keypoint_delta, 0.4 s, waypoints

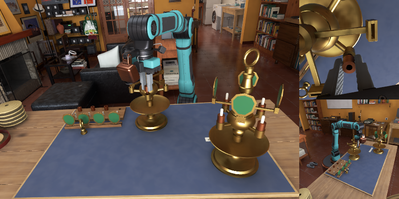R -35 325 709, -1 100 0, 76 1 -64, 20. Base. Camera 1405, -4 47 88, 100 8 0

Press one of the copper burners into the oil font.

R500512500515501487485501512 B500500500
